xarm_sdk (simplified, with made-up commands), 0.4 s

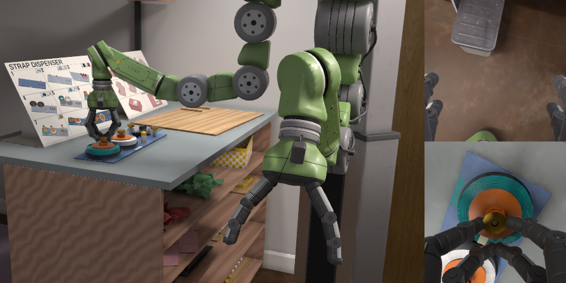R 467 -466 64, 0 0 -100, 96 -27 0, 19, tips 17 -18 145, 18 18 145, -18 5 146, -18 -5 146. L 425 541 133, 30 30 -91, 82 -57 8, 126, tips 18 74 147, 18 -74 147, -18 -74 147, -18 74 147. Base. Camera 792 1107 449, -40 -89 -24, -92 40 3
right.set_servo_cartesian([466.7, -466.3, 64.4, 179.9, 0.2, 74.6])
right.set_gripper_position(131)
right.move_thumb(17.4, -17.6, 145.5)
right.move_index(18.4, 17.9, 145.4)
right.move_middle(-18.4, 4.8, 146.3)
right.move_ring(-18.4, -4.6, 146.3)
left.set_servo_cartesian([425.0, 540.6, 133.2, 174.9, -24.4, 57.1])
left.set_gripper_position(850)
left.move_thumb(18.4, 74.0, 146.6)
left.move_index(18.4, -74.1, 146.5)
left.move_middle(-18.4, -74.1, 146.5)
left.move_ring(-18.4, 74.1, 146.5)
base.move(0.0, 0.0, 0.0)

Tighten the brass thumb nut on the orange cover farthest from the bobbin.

right.set_servo_cartesian([467.1, -466.1, 65.6, 179.8, 0.1, 75.0])
right.set_gripper_position(183)
right.move_thumb(16.5, -22.2, 145.1)
right.move_index(18.4, 21.9, 145.2)
right.move_middle(-18.4, 7.7, 146.2)
right.move_ring(-18.4, -8.8, 146.1)
left.set_servo_cartesian([425.1, 540.7, 133.0, 174.9, -24.3, 57.1])
base.move(0.0, -0.1, 0.0)
